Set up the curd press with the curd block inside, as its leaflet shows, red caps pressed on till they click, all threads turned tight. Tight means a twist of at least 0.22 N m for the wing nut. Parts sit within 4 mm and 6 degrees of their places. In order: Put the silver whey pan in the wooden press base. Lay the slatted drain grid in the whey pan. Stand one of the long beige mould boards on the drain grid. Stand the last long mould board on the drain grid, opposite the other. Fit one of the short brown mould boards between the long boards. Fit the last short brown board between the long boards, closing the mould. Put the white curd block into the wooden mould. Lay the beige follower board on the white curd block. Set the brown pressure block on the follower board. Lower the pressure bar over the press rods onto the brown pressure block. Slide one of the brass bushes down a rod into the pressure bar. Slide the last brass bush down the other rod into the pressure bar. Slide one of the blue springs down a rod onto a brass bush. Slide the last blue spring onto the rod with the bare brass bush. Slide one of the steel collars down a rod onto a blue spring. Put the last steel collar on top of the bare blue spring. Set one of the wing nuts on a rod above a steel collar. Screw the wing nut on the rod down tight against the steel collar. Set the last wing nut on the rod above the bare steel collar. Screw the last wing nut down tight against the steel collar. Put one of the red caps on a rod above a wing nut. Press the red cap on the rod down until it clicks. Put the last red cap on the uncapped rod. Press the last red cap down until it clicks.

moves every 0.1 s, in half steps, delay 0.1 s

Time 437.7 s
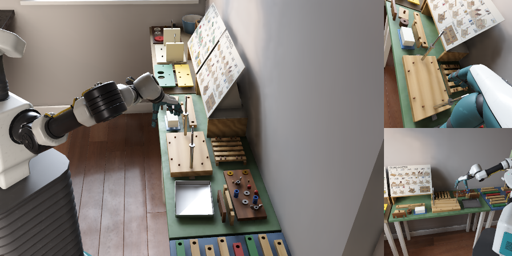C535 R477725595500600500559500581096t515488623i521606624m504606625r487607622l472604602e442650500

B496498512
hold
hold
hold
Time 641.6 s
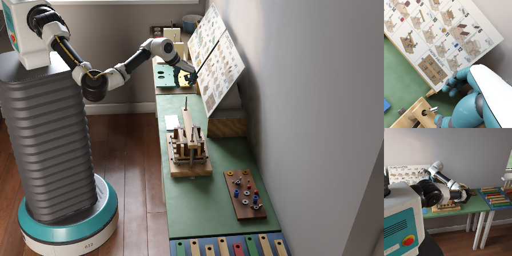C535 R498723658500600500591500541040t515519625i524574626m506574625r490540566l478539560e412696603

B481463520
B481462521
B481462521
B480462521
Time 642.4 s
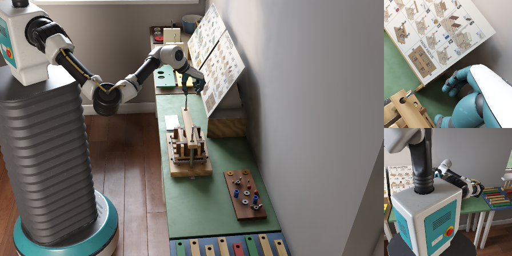C535 R506723643500600500585500552040t515519625i524574626m506574625r490540566l478539560e428696578

B479457523
B479458523
B479458523
B478458523
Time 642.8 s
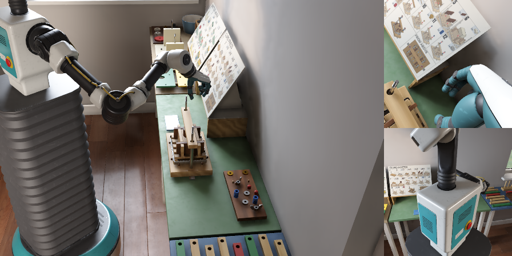C535 R512723635500600500582500558040t515519625i524574626m506574625r490540566l478539560e438696565

B478458523
B478458523
B479458523
B479458523
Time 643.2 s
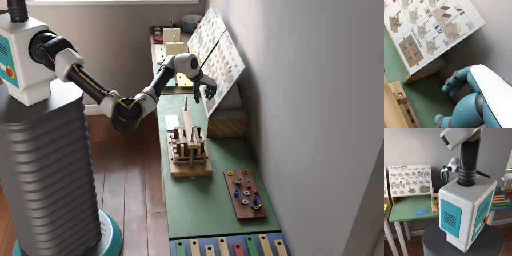C535 R519722627500600500577500564040t515519625i524574626m506574625r490540566l478539560e452696550

B479458523
B479459523
B480460522
B480461521
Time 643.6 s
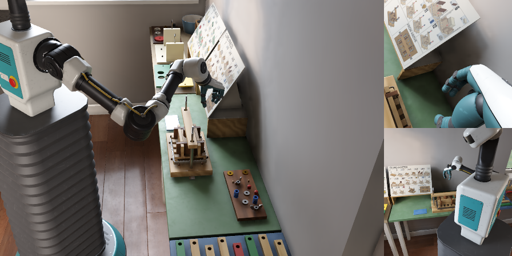C535 R525723621500600500573500568040t515519625i524574626m506574625r490540566l478539560e461696542

B481462521
B481463521
B481464520
B482465519
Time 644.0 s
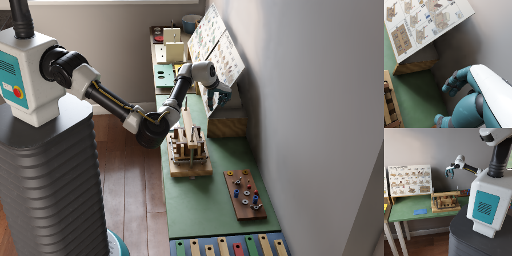C535 R531722615500600500569500573040t515519625i524574626m506574625r490540566l478539560e472697532

B483466519
B483466519
B483468518
B484470516
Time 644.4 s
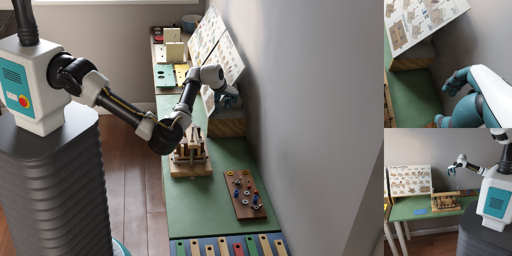C535 R537722610500600500565500576040t515519625i524574626m506574625r490540566l478539560e483697524

B485471516
B486473515
B487474514
B488476513
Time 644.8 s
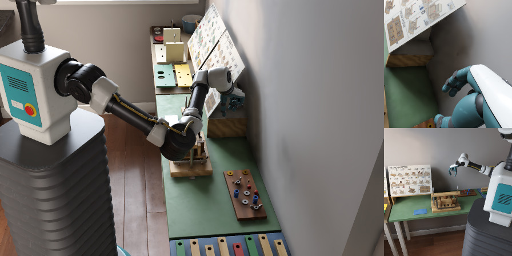C535 R543722606500600500561500580040t515519625i524574626m506574625r490540566l478539560e495697516

B489478512
B489479512
B490481511
B491483509
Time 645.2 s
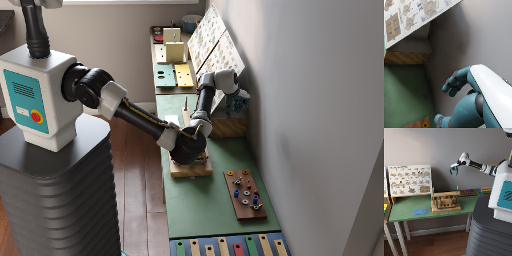C535 R547723604500600500558500581040t515519625i524574626m506574625r490540566l478539560e500697513

B492485508
B493487507
B494489507
B495491505
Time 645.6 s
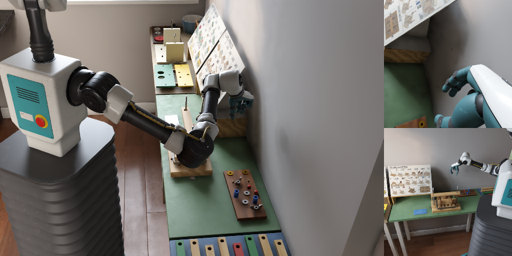C535 R550723601500600500556500583040t515519625i524574626m506574625r490540566l478539560e506697509

B496493504
B497495503
B499497502
hold
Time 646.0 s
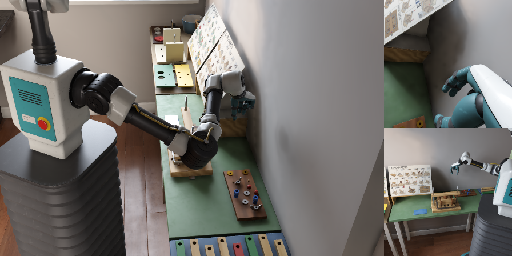C535 R551723601500600500555500584040t515519625i524574626m506574625r490540566l478539560e508697509

hold
hold
hold
hold
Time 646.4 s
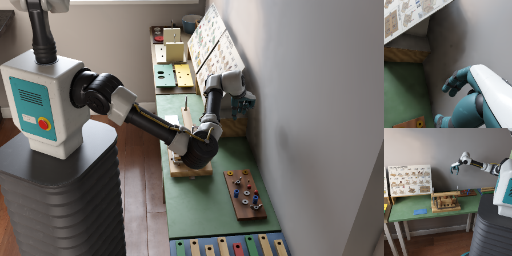C535 R551723601500600500555500584040t515519625i524574626m506574625r490540566l478539560e508697509

Ri500501500
Rt499497501i499506501m500495497
Rt500487501i497516501m499480485
Rt500476500i494524500m499473469
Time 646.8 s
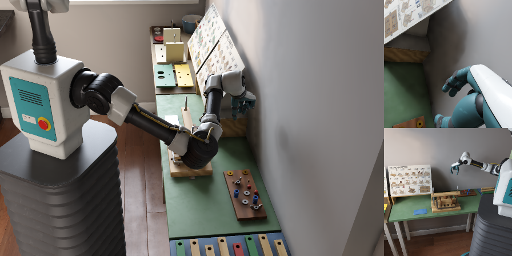C535 R551723601500600500555500584042t515517625i523577626m506571624r490540566l478539560e508696509

Rt500473498i493522498m500476456
Ri494516497m501488468
Rm501497484
Rm501499494
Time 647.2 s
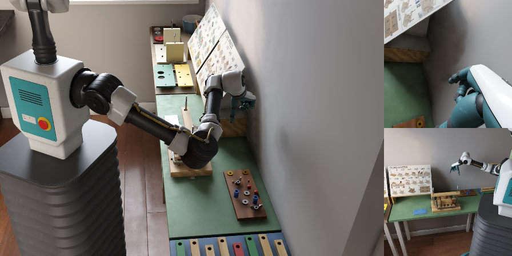C535 R551723601500600500555500584067t515491624i516602625m505544581r490540566l478539560e508696509

Rm500500496
R496502500t500511501i500494501
R496518496500498500500t500516500i500489502
R495542492502494500500t500515498i500487501
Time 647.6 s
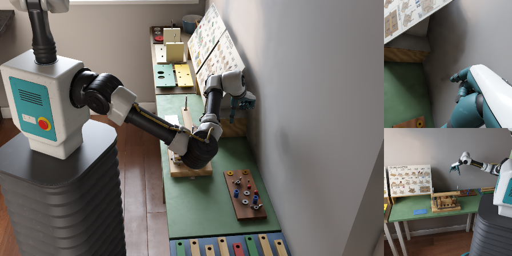C535 R551723601500600500555500584068t515490624i515604624m506543575r490540566l478539560e508697508

R493570488502492502500t500511493i500487494
R493590484504490502500t501511486i500489490
R491604483504488502500t501510485i501488483
R491606483504486502500t501511489i501490487
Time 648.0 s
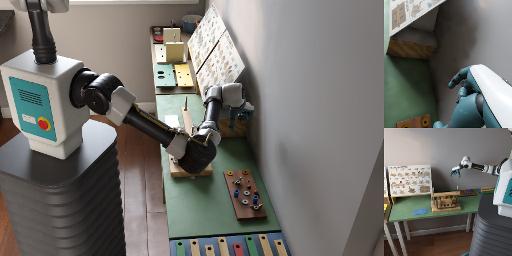C535 R550736599499600501551499586040t515510618i515585620m506543575r490540566l478539560e506698504

R491610483504486502500t500505495i501490493
R493610482504486502500i500497498
R493610482504488502500t500501499
R491608485504488502500t500503499i500498499m500500498r500500499l500500499
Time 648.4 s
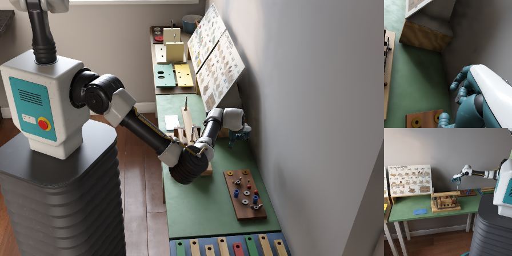C535 R549758595497600504542498591025t516519607i516574608m506543575r490540566l478539560e500707502

R493600486504488502500t501504500m500500499r499500500l501500500
R493590490502488502500t500501500r500500499
R496568494502492502500t500501500i500499500m500500501r500500501l500500501
R496546496i500498500m500501500r501500500l500500499
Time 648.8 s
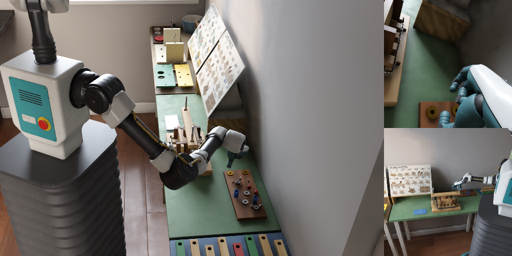C535 R548781592495600506533496594021t516521606i517572607m506543574r490540566l479539559e492718507

R498520498500498500500t501500500i500500501r500500501l500500501
Rt500501500i500497500m500500499r500500499l500500499
Ri500501500m500500501r499500500l500500501
hold
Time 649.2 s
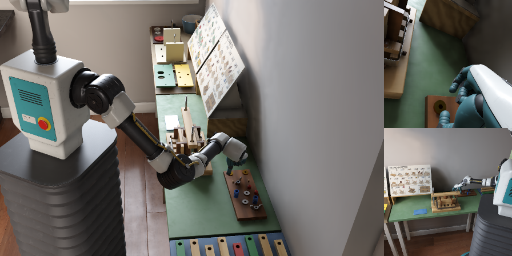C535 R548785592494600506532496595020t517522606i517570608m506544573r490540566l479539559e491719509

Rm500500501
R498506500
R498520502
R498528502
R498528502500500498500
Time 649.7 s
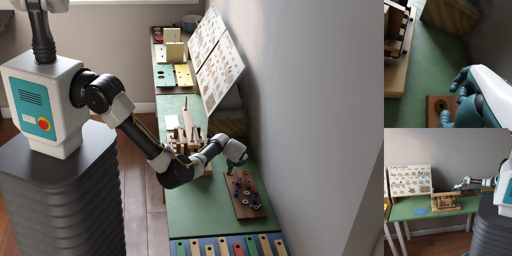C535 R548787592494600506532496595020t516523606i517572607m506544575r490540566l478539560e490720510

R498526500
R496522500
R496514500
R496506500
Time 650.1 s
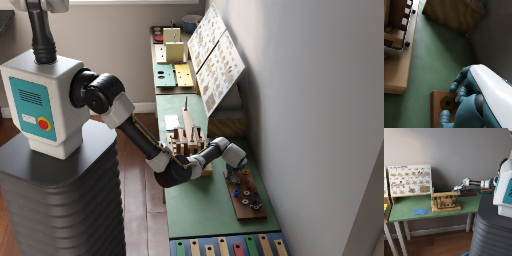C535 R548793592495600506532496595020t516523606i517572607m506544575r490540566l478539560e488722513

hold
Rt501499501
Rt501500501i500499500
Rt501504501i500495500
hold
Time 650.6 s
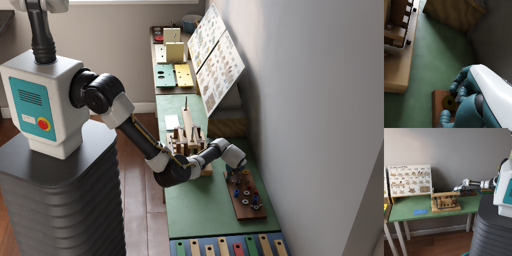C535 R548794592495600506532496595019t516523606i517571607m506544575r490540566l478539560e488723514

Ri501495500
Ri501495500
Rt501502500i501495500
Rt500497500i500495500
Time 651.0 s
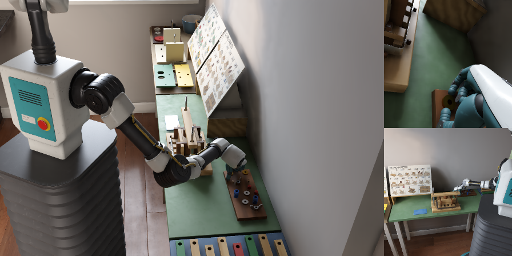C535 R548794592495600506532496595013t517526606i518565608m506544574r490540566l478539560e488723514

Ri500495500
Rt500501500i500499499l501500499
Rt500504500i500498499m500500498r500500498l501500498
Rt501507499i501497497m500500497r501500497l501500497
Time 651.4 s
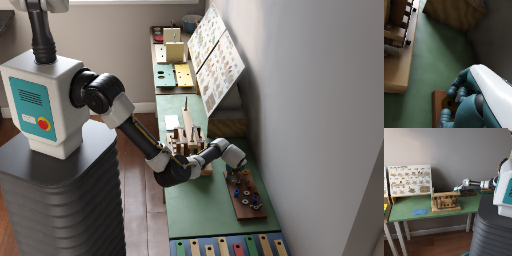C535 R548794592495600506532496595012t517526605i518562607m506544574r490540566l479539559e488723514

Ri501495498m500500497
Rt501505498i501493497m500500497r500500497l501500497
Rt500504499m500500497r500500497
Rm500500497l500500498
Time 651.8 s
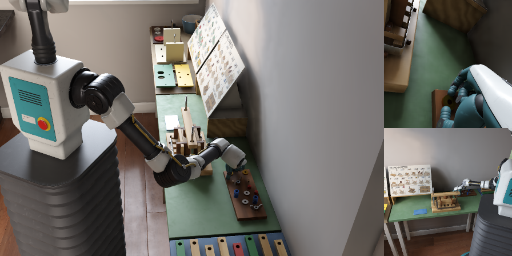C535 R548794592495600506532496595010t518529606i518564608m506544571r490540562l479539556e488723514

Ri501493497m500500497r500500497l500500498
R498498500
R498492500m500500497r500501497l500501498
R498484500
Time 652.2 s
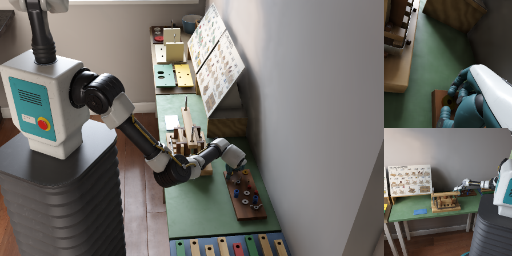C535 R548794592495600506532496595010t518529607i518564608m506544567r490540559l479540554e488723513

R498478500i501492497m500500497r500501498l500501498
R496472500
R494456506
R489440515t499504497i501493497m500501498r499501499l500501499
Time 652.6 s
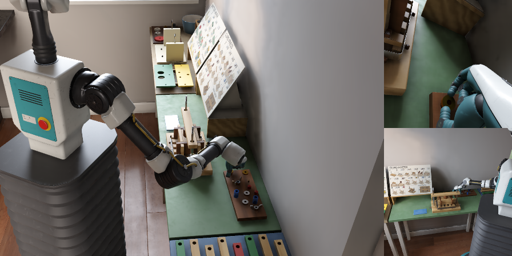C535 R548790592495600506532496595010t518529607i518563608m506544564r491541557l479541552e489722511

R472424536500502502500
R458418555
R449412568500504502500r500502499
R447412570
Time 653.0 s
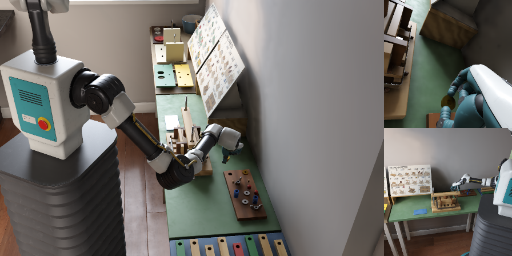C535 R542775600494600506533496594010t518529607i518563608m506545562r490542556l478542551e490720509

R447414570
R447416572500502502500
R447418572
R445418574500504502500
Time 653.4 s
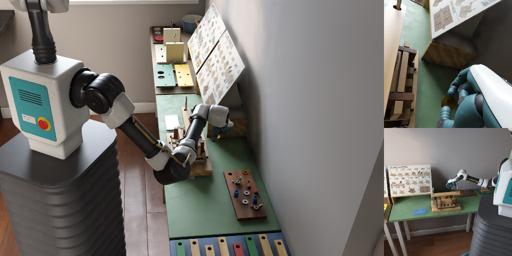C535 R532759614494600507535496594010t518529607i518563608m506545562r490543556l478542551e487724518

R443420576
R443424576
R441426578500502502500
R439430580
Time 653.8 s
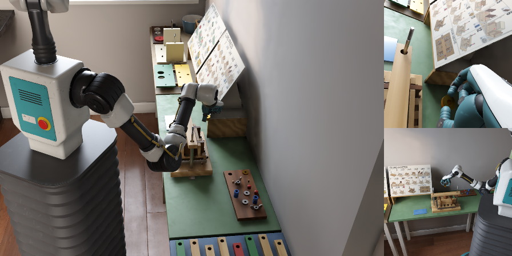C535 R521744629493600507537496593010t517529607i518563608m506545562r490543556l478542551e480728537

R436438585498504502500
R434448585
R434462585500502500500
R439476578500502500500
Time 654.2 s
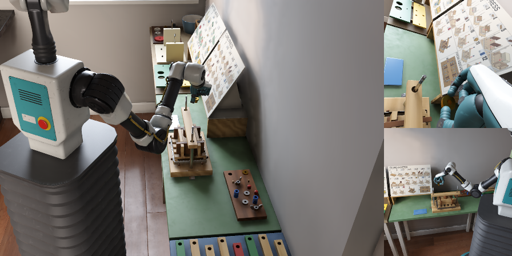C535 R508733646492599506539497592010t517529607i518563608m506545562r490543556l478542551e467727561

R452492561
R467500540
R483504517
hold
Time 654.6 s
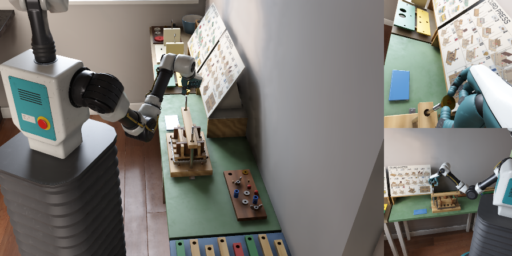C535 R500732657491599506540498592010t517529607i518563608m506545562r490543556l478542551e457723574

hold
hold
R496496500
hold
hold
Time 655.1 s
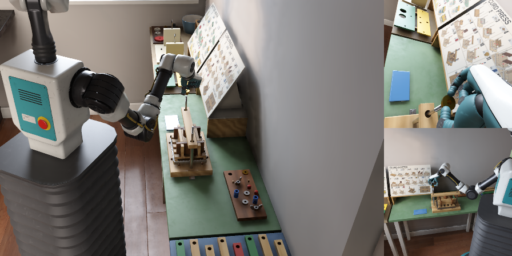C535 R500732657492599506540497592010t517529607i518563608m506545562r490543556l478542551e456723574

hold
hold
Rt498504497
R496500496502500500500
R496504496504500502500
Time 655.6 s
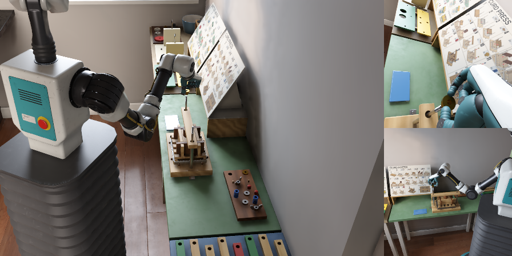C535 R500732657492599507540497592010t517529607i518564609m506545562r490543556l478542551e456723574

R496506498
R498506498
R498508498
R498508498
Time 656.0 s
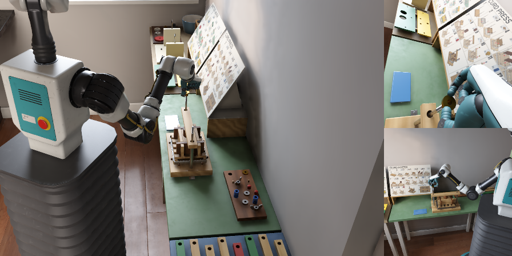C535 R499734657491599508540496592010t516529607i518564609m506545562r490543556l478542551e456724573

R498506500
R498506500
hold
hold
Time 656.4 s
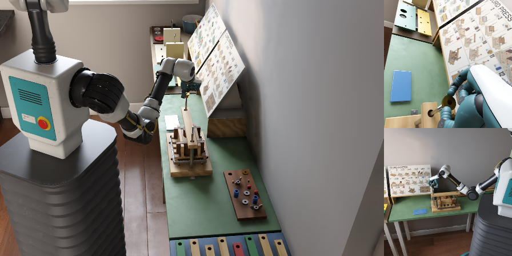C535 R500736657491599508540496592010t516529607i517564609m506545562r490543556l478542551e456725572

R496496498
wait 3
R498496498
hold
hold
R498500498
R498516498
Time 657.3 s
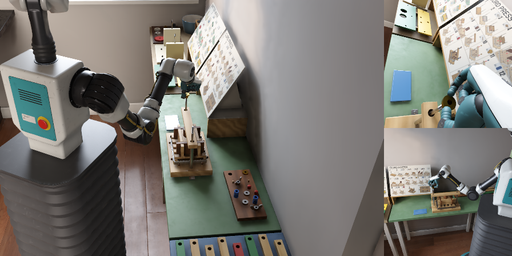C535 R500736657491599508540496592010t516529607i517564609m506545562r490543556l478542551e455725572

R498536498502500502500
R498552498502500504500
R498556498502500504500
R498552498502500504500
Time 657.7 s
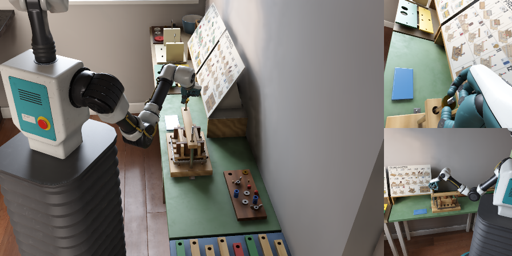C535 R500744657489599509540496592010t516529607i517564609m506545562r490543556l478542551e455727569

R498540498
R498522498
hold
hold
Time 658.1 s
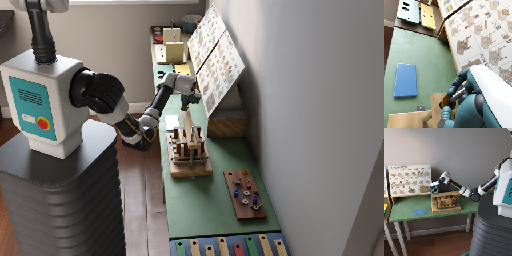C535 R499752657487599510540496592010t516529606i517564609m506545562r490543556l478542551e455729566

hold
hold
R498498498502500498500
R496500500
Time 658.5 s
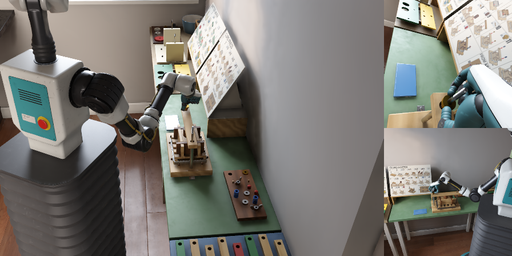C535 R500752657488599510540496592010t516529606i517564609m506545562r490543556l478542551e455729566

R496502500500500498500
R496502500500500498500
R498504500
R496506498
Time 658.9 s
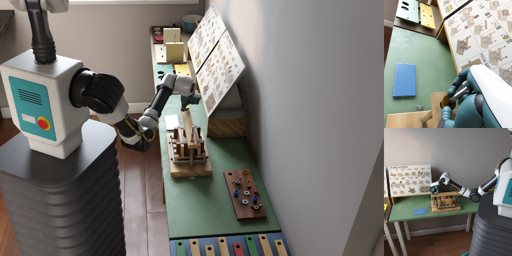C535 R500753657489599511540495592010t516529606i517564609m506545562r490543556l478542551e454729566

R498496498
hold
hold
hold
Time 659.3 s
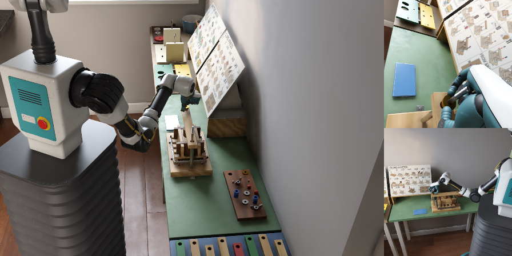C535 R500753657489599510540495592010t516529606i517564609m506545562r490543556l478542551e454729566

hold
hold
R498490498
R498486498
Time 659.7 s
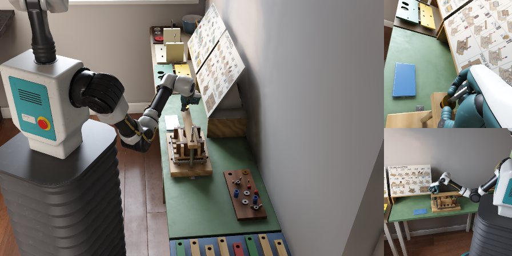C535 R500753657489599511540495592010t516529606i517564609m506545562r490543556l478542551e454729566

hold
hold
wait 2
R496498500498500500500
R494500500
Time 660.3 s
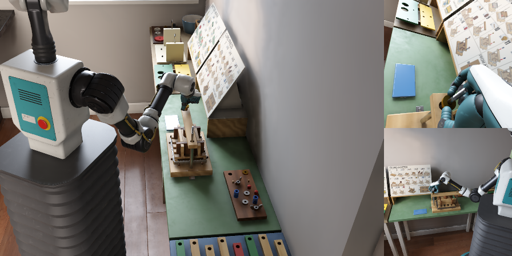C535 R500751657489599510540495592010t516529606i517564609m506545562r490543556l478542551e454729566

R494504500
R496506498
R496506498t500504497i501493497
R498506498
